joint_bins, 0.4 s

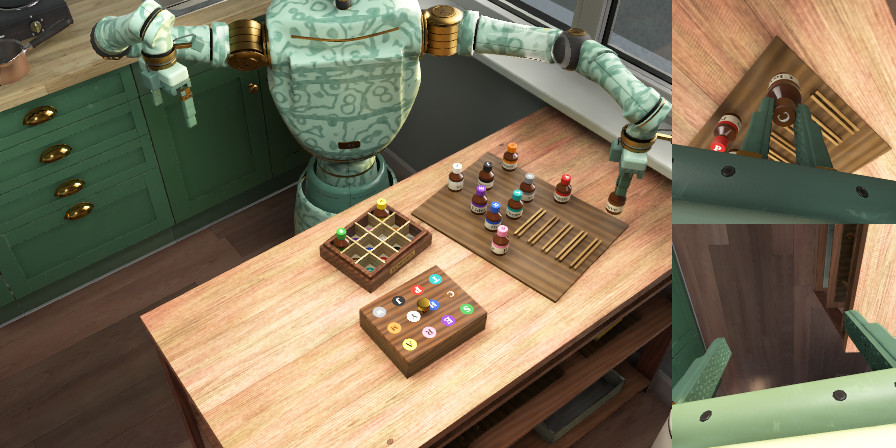R joints 164 78 -114 115 -132 160 -160, 362 -392 329, -1 1 -100, 74 67 0, 110. L joints 104 70 -85 64 128 -118 -76, 519 583 142, -1 0 -100, 94 -34 -1, 21. Torso joints 223. Base. Camera 1656 -99 1237, -71 2 -71, 7 100 -4

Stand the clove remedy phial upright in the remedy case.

128 128 128 128 128 128 128 255 144 126 125 178 149 107 198 27 128 128 128 128
